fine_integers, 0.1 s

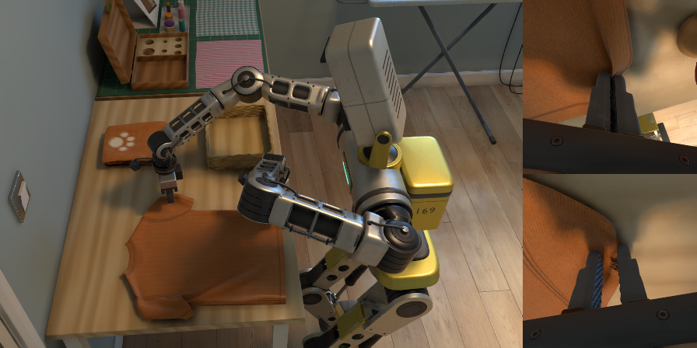R 570 -220 14, 0 0 -100, 17 -99 0, 16. L 274 -120 14, 0 0 -100, -57 -82 0, 3. Base. Camera 381 918 1271, -5 -69 -72, -100 7 0
57028,-21989,1447,-31271,-2714,49,1604,27399,-12000,1445,29970,-9401,-76,250,0,0,0

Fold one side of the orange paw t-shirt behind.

56949,-21719,1151,-31278,-2717,22,1298,27454,-11888,1145,30004,-9417,-100,534,-5,2,0
